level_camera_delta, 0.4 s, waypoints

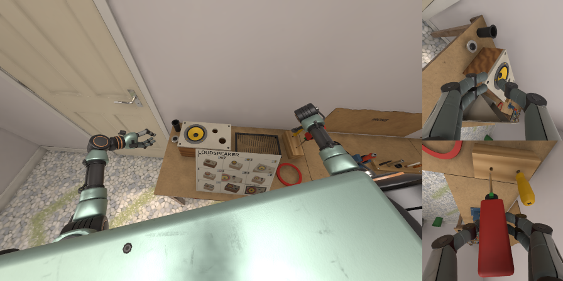R 557 641 430, 64 77 9, -14 0 99, 35, tips 0 -25 144, 12 27 147, -12 27 146. L -316 640 398, 58 61 54, 44 -79 43, 17, tips 0 17 145, 12 -16 147, -12 -17 147. Base. Camera 1670, 0 86 51, 100 0 0

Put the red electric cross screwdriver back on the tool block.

R499528501502500499485t500536483i500469488m500470488 L500500500500500500499t500500500i500500500m500500500 B500500500
